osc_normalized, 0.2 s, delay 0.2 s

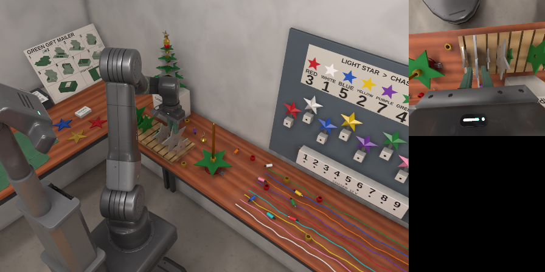R 502 123 127, 0 0 -100, 14 99 0, 20. Base. Camera -365 -581 1112, 62 39 -68, 53 -85 0

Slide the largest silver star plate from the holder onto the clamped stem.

[0.000, 0.000, 0.000, 0.000, 0.000, 0.000, 1.00, 0.000, 0.000, 0.000]
